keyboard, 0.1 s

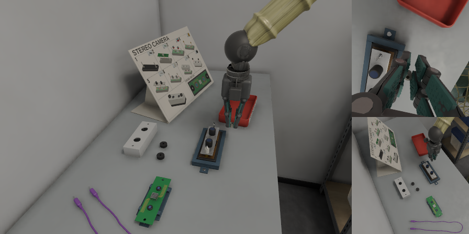R 163 416 624, -1 100 0, 96 1 -29, 11. Camera 498, -3 54 84, 100 5 0

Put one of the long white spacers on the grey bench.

> d7 f14 s3 x4
